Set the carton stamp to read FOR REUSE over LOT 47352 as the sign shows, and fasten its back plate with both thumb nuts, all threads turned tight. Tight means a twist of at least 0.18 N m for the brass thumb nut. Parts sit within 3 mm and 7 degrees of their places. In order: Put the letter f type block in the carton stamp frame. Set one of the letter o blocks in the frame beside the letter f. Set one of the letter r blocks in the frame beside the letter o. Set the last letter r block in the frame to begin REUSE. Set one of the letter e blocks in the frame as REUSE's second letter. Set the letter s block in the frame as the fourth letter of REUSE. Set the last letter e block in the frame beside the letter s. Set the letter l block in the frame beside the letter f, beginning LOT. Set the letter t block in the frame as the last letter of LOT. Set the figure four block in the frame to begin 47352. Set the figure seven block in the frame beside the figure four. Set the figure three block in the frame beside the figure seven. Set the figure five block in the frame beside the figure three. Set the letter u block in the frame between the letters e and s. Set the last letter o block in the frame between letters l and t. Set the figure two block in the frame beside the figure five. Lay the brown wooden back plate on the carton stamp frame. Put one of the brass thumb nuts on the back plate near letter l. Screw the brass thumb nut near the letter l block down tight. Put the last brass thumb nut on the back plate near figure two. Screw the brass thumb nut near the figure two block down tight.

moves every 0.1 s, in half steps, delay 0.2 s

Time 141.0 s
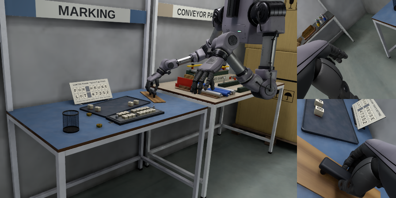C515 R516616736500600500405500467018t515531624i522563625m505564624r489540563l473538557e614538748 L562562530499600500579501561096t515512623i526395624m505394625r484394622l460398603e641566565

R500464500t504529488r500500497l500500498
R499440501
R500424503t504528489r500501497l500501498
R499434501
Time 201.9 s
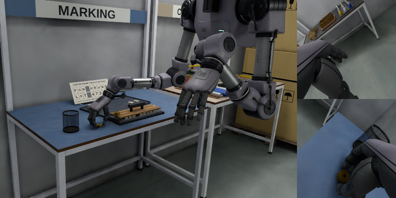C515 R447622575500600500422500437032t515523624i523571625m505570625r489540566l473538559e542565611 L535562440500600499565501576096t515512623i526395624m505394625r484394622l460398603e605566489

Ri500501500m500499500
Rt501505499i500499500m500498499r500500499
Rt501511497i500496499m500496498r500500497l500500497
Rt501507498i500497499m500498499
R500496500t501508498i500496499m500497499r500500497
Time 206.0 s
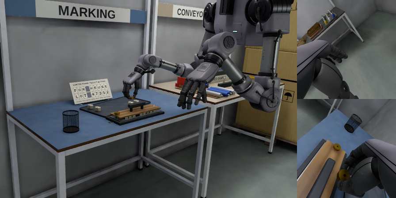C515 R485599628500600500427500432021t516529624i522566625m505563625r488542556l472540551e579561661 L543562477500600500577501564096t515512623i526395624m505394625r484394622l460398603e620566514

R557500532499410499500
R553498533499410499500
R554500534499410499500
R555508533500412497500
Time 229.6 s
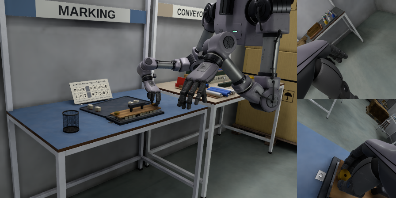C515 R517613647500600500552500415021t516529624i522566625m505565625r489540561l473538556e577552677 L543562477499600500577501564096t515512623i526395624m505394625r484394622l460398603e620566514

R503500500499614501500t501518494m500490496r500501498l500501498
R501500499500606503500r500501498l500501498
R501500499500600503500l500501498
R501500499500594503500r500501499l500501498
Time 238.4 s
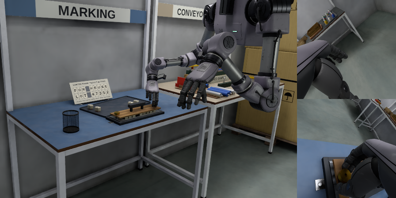C515 R517614648499600501518501402032t515524624i523570625m505570625r489540566l473537559e587544690 L543562477499600499577501564096t515512623i526395624m505394625r484394622l460398603e620566514

R499498499502434496500t500502501i499493501m500496501r500500501
R500498500502468496500i500496500m500496500
Rt500503500i500501500m500495500
R500500503501498499500t500504499i500496499m500498499r500500499
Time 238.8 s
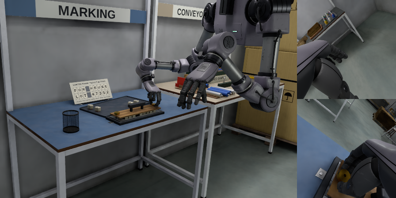C515 R516613647499600500569500428025t515526624i522566626m505566625r489540567l473537559e576554674 L543562476499600499577501564096t515512623i526395624m505394625r484394622l460398603e620566514

Rt501511497i499492498m500495498r500500497l500501498
Rl500500497
R500500500500518500500t501515496i499491498m500492497r500500497
R501500501500548500500t501516495r500500497l500500498
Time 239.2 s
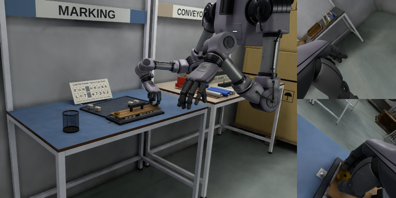C515 R517613647500600500570500429022t515528624i522565625m505565625r489540565l473538558e575555672 L543562477499600500577501564096t515512623i526395624m505394625r484394622l460398603e620566514

R501500501501578501500t501517495i499490498m500491497r500500497l500500498
R501500501501602501500t502518494i499490497r500500497l500500498
R501500501499612501500t503520494i499489497m500489496r500500497l500501498
R501500501499610501500t503523492i499487496m500488495l500501498
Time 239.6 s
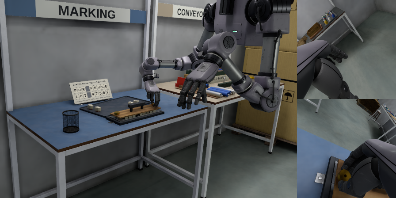C515 R517613647500600501536501407021t514529624i522564626m505565625r489540561l473537555e580550681 L543562477499600500577501564096t515512623i526395624m505394625r484394622l460398603e620566514

R503500500499608501500t503524492r500501497l500501498
R503500497500600503500m500488495l500501498
R503500497500594503500
R503500497500594503500r500501499l500501499
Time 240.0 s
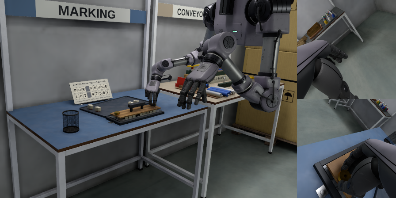C515 R517613648501600501458501409020t514529624i522564626m505564625r488541557l473538552e595540694 L543562477499600500577501564096t515512623i526395624m505394625r484394622l460398603e620566514

R501500499500600503500
R501500499501604501500
R501500499501608501500
R500500497501614501500
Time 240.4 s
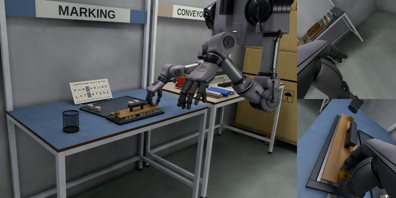C515 R517613647500600500410500457020t514529624i522564626m505565625r488542556l472540551e612546683 L543562477499600500577501564096t515512623i526395624m505394625r484394622l460398603e620566514

R501500499503616500500
R501500499501614499500
R500500497501614499500
R501500499503618500500
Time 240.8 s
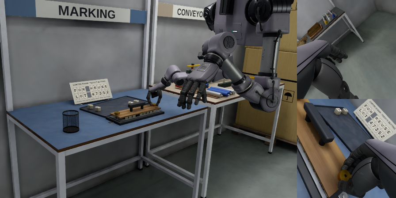C515 R517613647500600499407500537020t514529624i522564626m505565625r488542556l472540551e620558654 L543562477499600499577501564096t515512623i526395624m505394625r484394622l460398603e620566514

R501500499503618500500
R500500500501616499500
R499500499500610497500t502512497i499493498m500494498r500501500
R499500499500596497500t500501500i500501500m500500501r500500499
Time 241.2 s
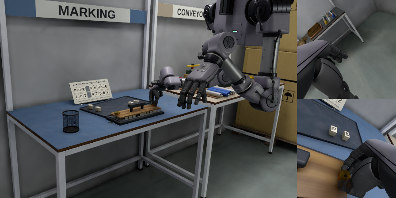C515 R516614647499600499466500594020t514529624i522564626m505564625r488542556l472540551e610564632 L543562477499600499577501564096t515512623i526395624m505394625r484394622l460398603e620566514

R501500499501550499500t500499500m500501500r500499500
R500500497501484499500r500499500
R503502497500430497500t500499500i500501500m500500499
R504500499500400497500m500500499
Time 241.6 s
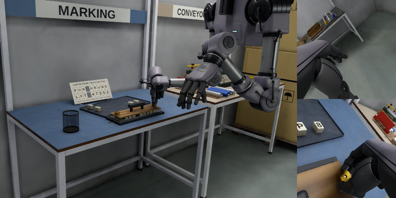C515 R516613647499600500516500599024t514527624i522565626m505567626r488542556l472540551e594566628 L543562477499600500577501564096t515512623i526395624m505394625r484394622l460398603e620566514

R504500499500386500500t500495500i500505500m500504500r500500501
R503500500501386501500t500494500i501506500m500506500r500499505l500499504
R503498500501386501500t501497500i501505499m500504500r500500507
R501498501499384501500i500501499m500501500r500500506l500499505
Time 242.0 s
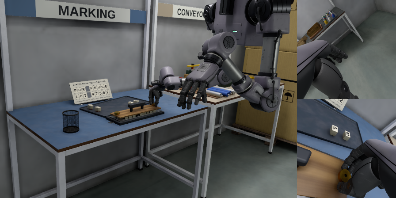C515 R517614647501600500446501584030t514524624i522569626m505569625r488541556l472540551e609564632 L543562477500600500577501564096t515512623i526395624m505394625r484394622l460398603e620566514

R501498501499384501500m500499500r500499505l500499504
R500498503499384501500i500499500l500499504
R501498501499384501500
R500498503499386499500r500500501
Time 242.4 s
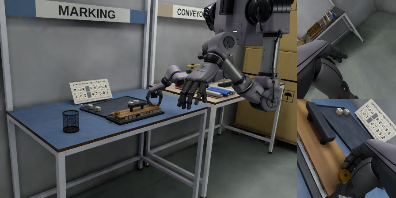C515 R517614647500600501401500516034t515523624i523572625m505571625r489540564l473538557e621558653 L543562477500600500577501564096t515512623i526395624m505394625r484394622l460398603e620566514

R499498501499394499500
R499498501497400500500
R499500501497406500500
R499500501499406499500
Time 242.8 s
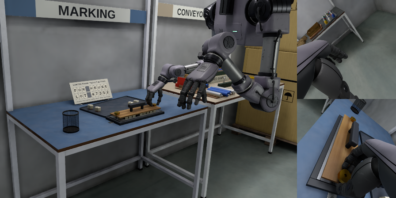C515 R517614647500600501420501440033t515523624i523571625m505571625r489540566l473538559e612546683 L543562477499600500577501564096t515512623i526395624m505394625r484394622l460398603e620566514

R499498501499402499500
R499498501499396499500
R499498501500392497500i500501500
R499498499500384497500t500506499i500498500m500497499
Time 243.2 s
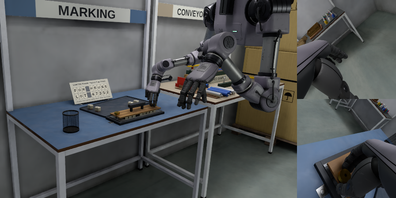C515 R517614648499600501477501403033t515523624i523571625m505571625r489540566l473538559e595540694 L543562477499600500577501564096t515512623i526395624m505394625r484394622l460398603e620566514

R497498497499390496500t500501500i500499500m500499500
R497498497499402496500t500504500i500496500m500496500
R499498499500430497500t500503500i499494500m500496500
R500498500501466499500t500504500i500496500m500495500
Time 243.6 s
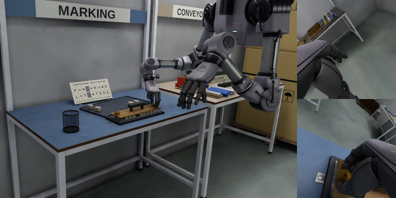C515 R517614648499600500553500415029t515525624i523570625m505569625r489540566l473538559e580550682 L543562477499600499577501564096t515512623i526395624m505394625r484394622l460398603e620566514

Rt500499500i500501500m500495500
Rt500501500i500499500m500499500
Rt501511497i499494499m500495498r500500499l500500499
R501500501500518500500t502519494i499489497m500492496r500500497l500500497
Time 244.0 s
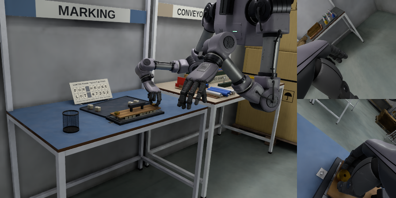C515 R517613647500600500571500429025t515526624i522568625m505565626r489540566l473538559e575555672 L543562477499600500577501564096t515512623i526395624m505394625r484394622l460398603e620566514

R501500501500550500500t501516496i499492498
R501500501500576500500t501516496i499492498r500500497l500500498
R501500501500590500500t502518494i499491497m500491496r500500497l500500498
R503500500499588501500t502520493i499489497m500490496l500500498
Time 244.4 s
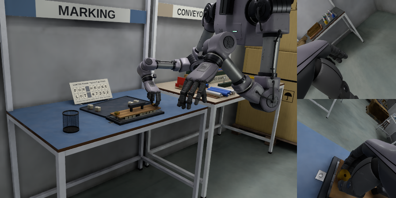C515 R517614647500600501552501414021t515529624i522565625m505565625r489540563l473538557e577553677 L543562477499600500577501564096t515512623i526395624m505394625r484394622l460398603e620566514

R503498500499582501500t503523492i499488496m500488495r500500497l500500498
R501498499499574501500l500501498
R501500499499572501500t503522492r500501497l500501498
R501500499499570501500l500501498
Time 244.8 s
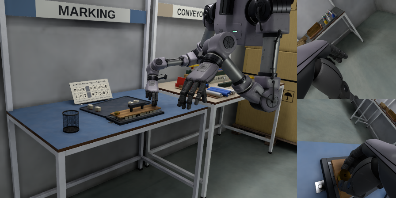C515 R517614648500600501493501400021t514530624i522565625m505565625r489540559l473538554e588543691 L543562477499600500577501564096t515512623i526395624m505394625r484394622l460398603e620566514

R501498499499570501500
R501498499500570500500r500501499l500501499
R501500499500570500500
R500498497501572501500
